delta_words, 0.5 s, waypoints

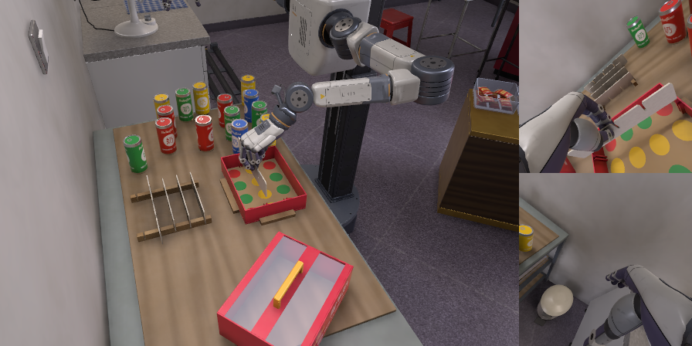R -287 515 1536, 0 100 0, -94 0 -34, 96, tips 15 -12 123, 21 106 124, 4 106 125, -13 107 122, -28 104 102. L -17 702 838, -5 100 -8, 94 8 33, 0, tips 15 -41 124, 23 -54 125, 7 -54 125, -10 -43 56, -22 -42 51. Camera 1649, 0 66 75, 100 0 0

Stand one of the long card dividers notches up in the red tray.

R right 0 L down 21 away 2 tipaway 0t502480492i498508497m499510495r500500500l501501501
